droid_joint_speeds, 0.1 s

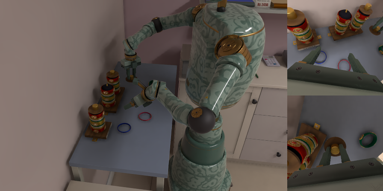R joints 64 41 -77 101 102 -106 -28, 442 -195 101, 0 0 -100, -87 -49 0, 27. L joints 56 52 -82 123 45 -52 -127, 442 108 133, 53 -50 -69, -69 -72 -1, 88. Torso joints 446. Base. Camera 452 1112 896, -5 -81 -58, -100 7 0

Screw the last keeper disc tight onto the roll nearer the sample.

[0.36, -0.58, -0.14, -0.23, 0.25, -0.24, 0.58, 0.82, 0.00, 0.00, 0.00, 0.00, 0.00, 0.00, 0.00, 0.20, 0.000, 0.000, 0.000, 0.00]
